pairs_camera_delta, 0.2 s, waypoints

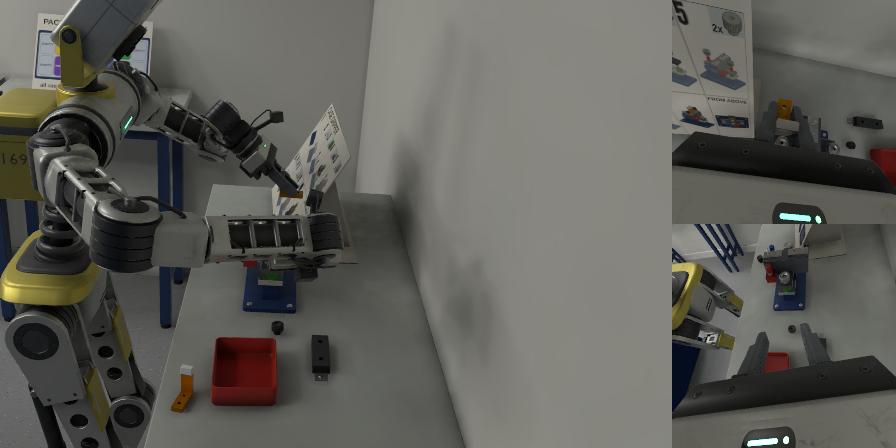R -79 72 1315, -27 26 93, 96 -4 29, 45. L -95 -77 1614, 67 68 31, -1 42 -91, 19. Base. Camera 821, 8 -90 -42

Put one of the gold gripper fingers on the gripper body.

R: position x=+0 y=+0 z=+0 | L: position x=-10 y=+30 z=-31 rotation rx=+0.0 ry=-1.5 rz=-0.3 grip=-19 | base forward=+0 left=+0 turn_left=+0.0
